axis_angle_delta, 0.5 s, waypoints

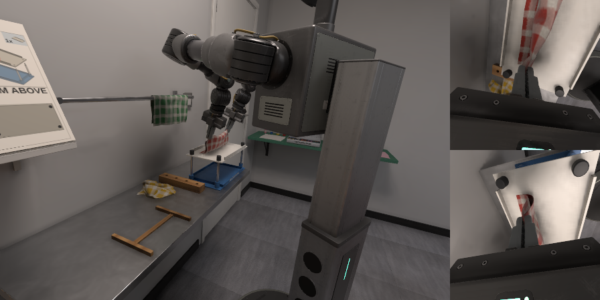R 630 -115 242, 20 27 -94, -83 -46 -31, 3. L 521 82 243, 34 2 -94, -83 -46 -31, 3. Base. Camera -382 667 487, 76 -58 -28, -59 -81 7

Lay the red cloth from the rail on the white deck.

right position: -2.8 -1.5 -2.8; rotation: -0.48 0.40 0.78 0.1; gripper: 0.3
left position: -2.7 -1.6 -2.7; rotation: -0.58 0.28 0.77 0.1; gripper: 0.3
base: 0.0 0.0 0.0
